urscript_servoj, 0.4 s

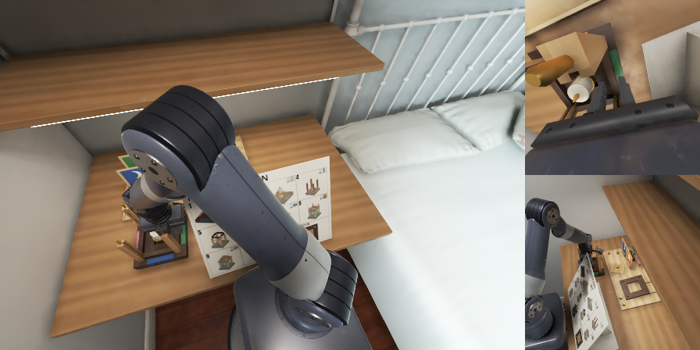R joints -48 43 93 -1 43 51, 355 327 71, 1 0 -100, -4 -100 0, 24. Torso joints 468. Base. Camera 12 134 735, 58 -17 -80, -28 -96 0
servoj([-0.8413, 0.7534, 1.6288, -0.0165, 0.7486, 0.8939])
rq_move(200)
set_torso([0.468])
set_base([0.000, 0.000, 0.0000])

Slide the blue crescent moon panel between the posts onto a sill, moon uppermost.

servoj([-0.8425, 0.5930, 1.5843, -0.0139, 0.9547, 0.8911])
set_base([0.000, 0.000, 0.0001])
